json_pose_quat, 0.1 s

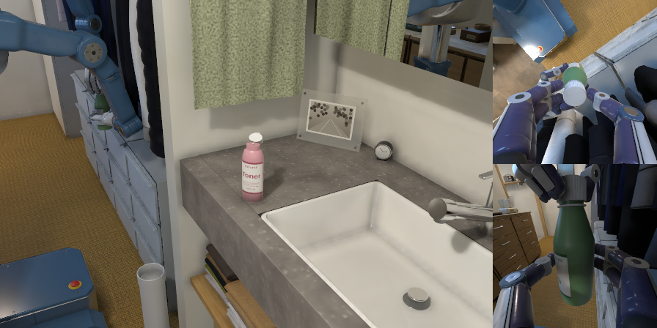R 461 157 832, -17 98 -8, 98 17 -2, 48, tips 0 -33 145, 12 32 146, -12 32 146. L 459 170 922, 0 -8 -100, 63 77 -7, 33, tips 0 26 145, 12 -24 147, -12 -25 147. Camera 134 -1638 1495, 42 79 -45, 88 -47 0
{"right": {"position": [0.461, 0.157, 0.832], "rotation": [0.522, -0.478, -0.561, -0.431], "gripper": 0.048, "thumb": [0.000, -0.033, 0.145], "index": [0.012, 0.032, 0.146], "middle": [-0.012, 0.032, 0.146]}, "left": {"position": [0.459, 0.170, 0.922], "rotation": [0.012, 0.335, 0.941, -0.040], "gripper": 0.033, "thumb": [0.000, 0.026, 0.145], "index": [0.012, -0.024, 0.147], "middle": [-0.012, -0.025, 0.147]}}

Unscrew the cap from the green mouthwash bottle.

{"right": {"gripper": 0.033, "thumb": [0.000, -0.001, 0.134], "index": [0.012, 0.007, 0.139], "middle": [-0.012, 0.007, 0.139]}, "left": {"position": [0.459, 0.170, 0.923], "rotation": [0.013, 0.335, 0.941, -0.041], "gripper": 0.024, "thumb": [0.000, 0.021, 0.145], "index": [0.012, -0.020, 0.147], "middle": [-0.012, -0.020, 0.147]}}
